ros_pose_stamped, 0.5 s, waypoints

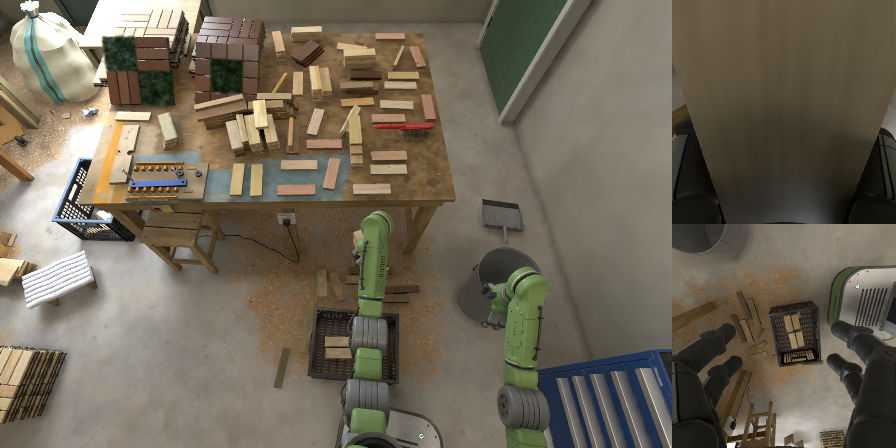R 559 -148 933, 0 0 -100, -100 0 0, 90, tips 18 -53 147, 18 53 147, -18 53 147, -18 -53 147. L 659 263 899, 0 0 -100, -58 81 0, 43, tips 19 29 145, 18 -30 146, -18 -31 146, -18 29 146. Base. Camera 174 297 2091, 44 8 -89, 21 -98 2
right_pose: {position: {x: 0.5592, y: -0.1483, z: 0.9327}, orientation: {x: 0.707, y: -0.707, z: -0.002, w: 0.000}}
right_gripper: {position: 0.0898}
right_thumb: {thumb_x: 0.0184, thumb_y: -0.0531, thumb_z: 0.1469}
right_index: {index_x: 0.0184, index_y: 0.0527, index_z: 0.1468}
right_middle: {middle_x: -0.0184, middle_y: 0.0527, middle_z: 0.1468}
right_ring: {ring_x: -0.0184, ring_y: -0.0527, ring_z: 0.1468}
left_pose: {position: {x: 0.6592, y: 0.2634, z: 0.8995}, orientation: {x: 0.305, y: -0.952, z: 0.000, w: 0.000}}
left_gripper: {position: 0.0433}
left_thumb: {thumb_x: 0.0190, thumb_y: 0.0288, thumb_z: 0.1453}
left_index: {index_x: 0.0184, index_y: -0.0305, index_z: 0.1460}
left_middle: {middle_x: -0.0184, middle_y: -0.0307, middle_z: 0.1461}
left_ring: {ring_x: -0.0184, ring_y: 0.0287, ring_z: 0.1459}
base: {forward: 0.0000, left: 0.0000, turn_left: 0.000}

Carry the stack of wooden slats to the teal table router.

right_pose: {position: {x: 0.5593, y: -0.1485, z: 0.9325}, orientation: {x: 0.707, y: -0.707, z: -0.002, w: 0.001}}
right_gripper: {position: 0.0899}
right_thumb: {thumb_x: 0.0184, thumb_y: -0.0535, thumb_z: 0.1469}
right_index: {index_x: 0.0184, index_y: 0.0535, index_z: 0.1468}
right_middle: {middle_x: -0.0184, middle_y: 0.0535, middle_z: 0.1468}
right_ring: {ring_x: -0.0184, ring_y: -0.0535, ring_z: 0.1468}
left_pose: {position: {x: 0.6594, y: 0.2632, z: 0.9008}, orientation: {x: 0.305, y: -0.952, z: 0.001, w: 0.001}}
left_gripper: {position: 0.0288}
left_thumb: {thumb_x: 0.0189, thumb_y: 0.0009, thumb_z: 0.1334}
left_index: {index_x: 0.0174, index_y: 0.0067, index_z: 0.1320}
left_middle: {middle_x: -0.0194, middle_y: 0.0082, middle_z: 0.1301}
left_ring: {ring_x: -0.0194, ring_y: -0.0064, ring_z: 0.1318}
base: {forward: -0.0072, left: 0.0204, turn_left: -0.004}
